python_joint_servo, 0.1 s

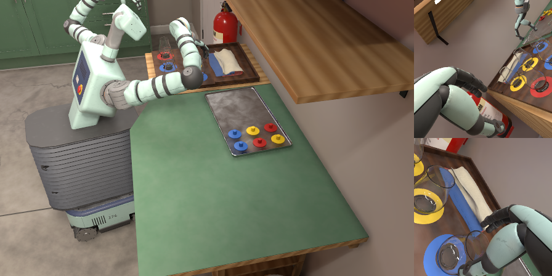R joints 127 61 -60 112 117 -114 107, 574 -71 124, 0 0 -100, 99 17 0, 66, tips 12 0 105, 18 79 105, 3 78 105. L joints 145 143 -70 117 163 -89 9, 396 388 222, 34 -25 -91, -73 53 -42, 52, tips 13 -7 105, 18 -71 106, 4 -72 106. Torso joints 30. Base. Camera 3 -1502 943, 30 70 -65, 92 -40 0
right.servo_j([2.220, 1.073, -1.053, 1.948, 2.049, -1.995, 1.860])
right.gripper.move(0.066)
right.move_thumb(0.012, 0.000, 0.105)
right.move_index(0.018, 0.079, 0.105)
right.move_middle(0.003, 0.078, 0.105)
left.servo_j([2.529, 2.492, -1.227, 2.048, 2.837, -1.548, 0.164])
left.gripper.move(0.052)
left.move_thumb(0.013, -0.007, 0.105)
left.move_index(0.018, -0.071, 0.106)
left.move_middle(0.004, -0.072, 0.106)
torso.move(0.030)
base.move(0.000, 0.000, 0.000)

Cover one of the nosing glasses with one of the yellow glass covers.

right.servo_j([2.265, 1.078, -1.039, 1.901, 2.110, -2.033, 1.840])
right.move_middle(0.003, 0.079, 0.105)
left.move_index(0.018, -0.072, 0.106)
